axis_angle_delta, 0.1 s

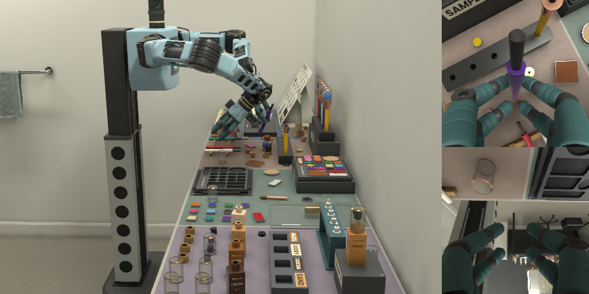R 303 -218 951, -69 -3 -72, 4 -100 0, 27, tips 19 -21 131, 19 22 131, -19 21 131, -19 -22 131. L 464 -59 962, 33 -12 -93, -45 -89 -4, 11, tips 19 14 131, 19 -14 131, -19 -11 130, -19 11 130. Base. Camera 450 -2092 1424, -7 96 -27, 100 7 -2

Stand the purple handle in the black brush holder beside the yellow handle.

right position: -0.1 -0.2 -0.2; rotation: -0.15 0.46 -0.87 1.5; gripper: 2.7; thumb: 0.0 0.0 0.0; index: 0.0 0.0 0.0; middle: 0.0 0.1 0.0; ring: 0.0 0.0 0.0
left position: 3.1 -1.4 0.0; rotation: -0.50 -0.72 -0.48 12.0; gripper: 0.0; thumb: 0.0 -0.2 -0.1; index: 0.0 0.3 -0.1; middle: 0.0 -0.1 0.0; ring: 0.0 0.1 0.0
base: 0.0 0.0 0.0
